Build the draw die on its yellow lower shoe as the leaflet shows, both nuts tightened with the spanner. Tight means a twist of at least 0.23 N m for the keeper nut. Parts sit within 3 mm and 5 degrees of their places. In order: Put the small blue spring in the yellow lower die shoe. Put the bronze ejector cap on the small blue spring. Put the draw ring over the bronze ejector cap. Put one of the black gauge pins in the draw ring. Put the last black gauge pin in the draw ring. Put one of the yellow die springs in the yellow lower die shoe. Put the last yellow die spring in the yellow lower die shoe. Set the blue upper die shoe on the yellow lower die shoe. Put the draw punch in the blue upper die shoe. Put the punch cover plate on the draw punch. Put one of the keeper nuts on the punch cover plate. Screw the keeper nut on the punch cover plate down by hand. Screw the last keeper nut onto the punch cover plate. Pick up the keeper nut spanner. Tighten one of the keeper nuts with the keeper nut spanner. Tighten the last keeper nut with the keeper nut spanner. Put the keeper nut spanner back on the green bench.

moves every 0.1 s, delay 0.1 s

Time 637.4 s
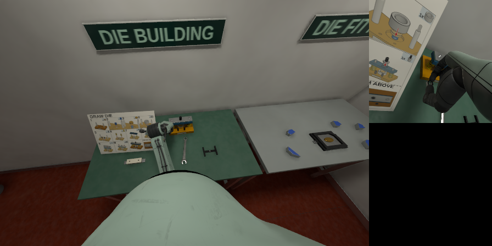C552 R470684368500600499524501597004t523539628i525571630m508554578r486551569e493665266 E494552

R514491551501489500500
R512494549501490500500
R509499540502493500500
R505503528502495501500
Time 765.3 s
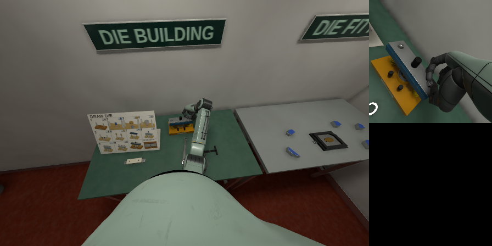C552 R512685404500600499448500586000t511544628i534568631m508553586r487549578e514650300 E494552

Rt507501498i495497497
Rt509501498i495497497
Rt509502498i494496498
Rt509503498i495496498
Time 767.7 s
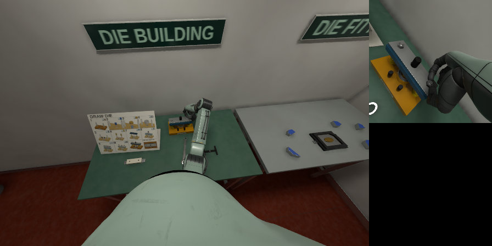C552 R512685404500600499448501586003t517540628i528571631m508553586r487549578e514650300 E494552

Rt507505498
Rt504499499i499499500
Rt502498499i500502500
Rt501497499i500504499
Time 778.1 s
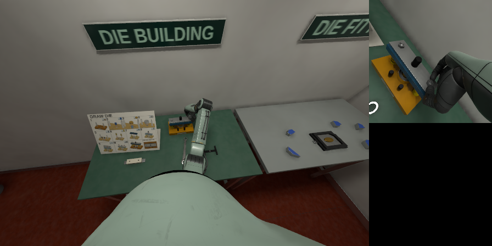C552 R512685404500600499448501586007t520537627i527575630m508553586r487549578e514650300 E494552

Rt488504500i510495500
Rt493505500i505494500
Rt500506500i500494499
Rt504507499i496493498
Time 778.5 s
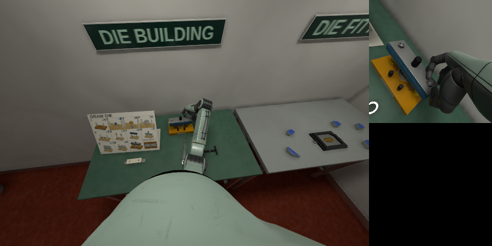C552 R512685404500600499448501586000t509541627i536569630m508553586r487549578e514650300 E494552

Rt505506499i495493498
Rt505503499i496495498
Ri496496498
Rt506502499i496496498
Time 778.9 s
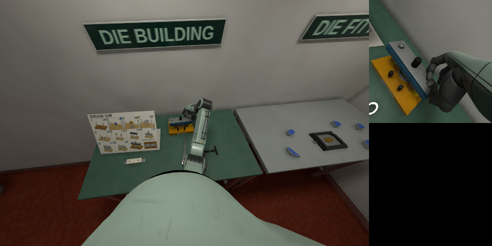C552 R512685404500600499448501586000t512544628i534568631m508553586r487549578e514650300 E494552

Rt506502498i495496497
Rt508502498i495496497
Rt508502498i495496497
Rt508503498i495495497
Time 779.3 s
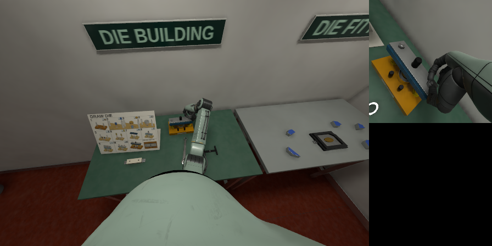C552 R512685404500600499448501586001t516541628i529571631m508553586r487549578e514650300 E494552

Rt507504498i497495497
hold
Rt503502498i500497498
Rt503499499i500501499
Rt502497499i499504499
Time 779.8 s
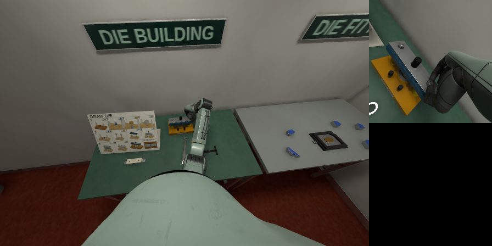C552 R512685404500600499448501585004t522539627i524572630m508553586r487549578e514650300 E494552

Rt501497500
Ri500502500
Rt499499500i501500500
hold
Rt500500501i499500500
Ri499501501m500500502r500500501
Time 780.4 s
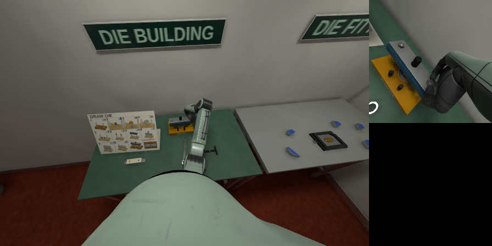C552 R512685404500600499448501586008t523536628i524575630m508553587r487549578e514650300 E494552

Rt500500502i499502501m499500503r500499502
hold
Rt499503501i500497501
Rt500505500i501496500m500500501
Ri501495500
Rt500499500i499500500
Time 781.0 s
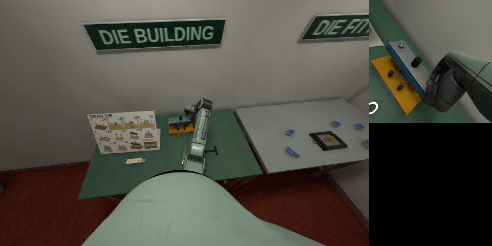C552 R512685404500600499448501586005t522539629i524574631m508552589r487548580e514650300 E494552

Rt501505497i501493497m500500498r500500499
Rt502513493i503486493m500500496r500500496
Rt503519490i504481489
Rm500500496r500500496
Rt502519490i503480489m500500496r500500497
Rr500500497
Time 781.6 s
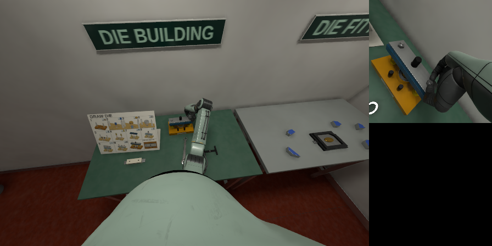C552 R512685404500600499448501586003t522540628i524572630m508553585r487548575e514650300 E494552

Rm500500496r500501497
Rm500500496r500501497
hold
Rm500500497r500501497
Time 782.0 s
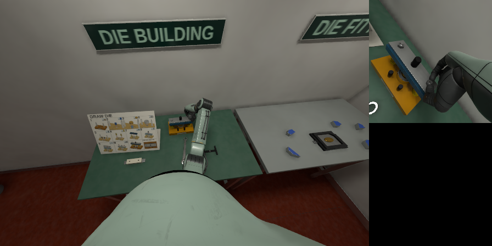C552 R512685404500600499448501586003t523540628i525572631m508553579r487549571e514650300 E494552

hold
R500500500m500501498r500501498
hold
Rm500501499r500502499
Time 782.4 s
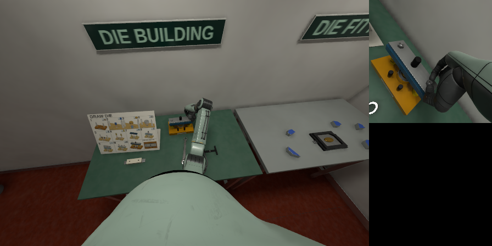C552 R512685404500600499448501586003t523540628i525572631m508554576r487552568e514650300 E494552

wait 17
R500501500500501500500
R500501500500502500500
R500501500500503500500
R500501500500503500500
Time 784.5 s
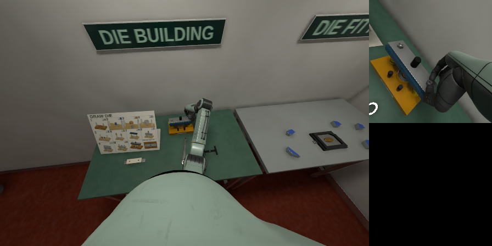C552 R512685404500600499450501586003t523540628i525572631m508554576r487552568e514650300 E494552

R500501500500503500500
R500500500500499500500
R500500500500498500500
hold
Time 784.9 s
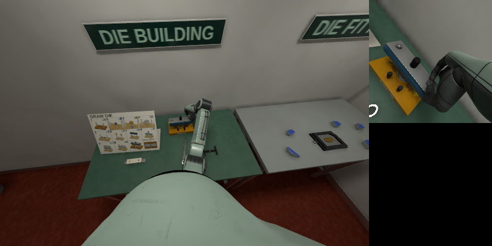C552 R512685404500600499451501587003t522540629i525572631m508554576r487552568e514650299 E494552

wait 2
Rt502514493i502486492
Rt500504498i500496498
Rt500499500i499500500
Ri500501500
Rt500499500i500501500
Rt500499500i500501500
Rt500496500i500503500
Rt500492500i499508499m500499504r500498504
